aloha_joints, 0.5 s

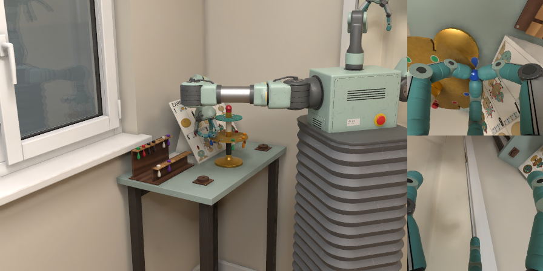R joints 2 146 75 101 -79 131 155, 206 -159 616, 42 0 -91, 65 70 30, 142, tips 0 -82 147, 71 41 147, -71 41 147. L joints 91 75 -94 100 -111 99 82, 428 432 128, 0 -18 -98, 2 98 -18, 10, tips 0 13 131, 12 -7 133, -10 -5 131. Torso joints 394. Base. Camera -1546 959 729, 93 -23 -28, -25 -97 -2
[1.585, 1.314, -1.642, 1.745, -1.941, 1.730, 1.438, 0.07, 0.000, 0.013, 0.131, 0.012, -0.007, 0.133, -0.010, -0.005, 0.131, 0.039, 2.548, 1.306, 1.764, -1.387, 2.291, 2.704, 1.00, 0.000, -0.082, 0.147, 0.071, 0.041, 0.147, -0.071, 0.041, 0.147, 0.394, 0.000, 0.000, 0.000]

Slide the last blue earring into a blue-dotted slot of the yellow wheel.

[1.591, 1.305, -1.653, 1.773, -1.937, 1.714, 1.481, 0.00, 0.000, 0.009, 0.128, 0.003, -0.003, 0.127, -0.003, -0.002, 0.127, 0.041, 2.550, 1.304, 1.759, -1.388, 2.295, 2.698, 1.00, 0.000, -0.082, 0.147, 0.071, 0.041, 0.147, -0.071, 0.041, 0.147, 0.393, 0.000, 0.000, 0.000]
